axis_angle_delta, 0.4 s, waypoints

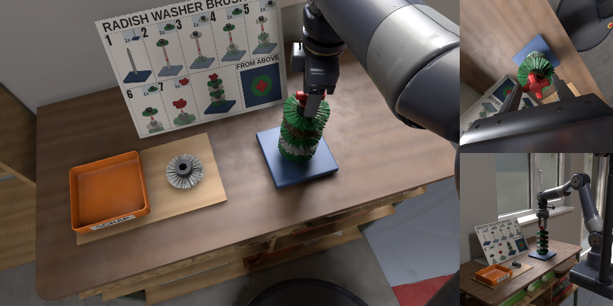R 539 -1 240, 0 -1 -100, -97 25 0, 63. Base. Camera 191 171 718, 47 -1 -88, -14 -99 -6

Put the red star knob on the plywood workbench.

position: 0.0 0.0 -0.1; gripper: 3.9
base: 0.0 0.0 0.0
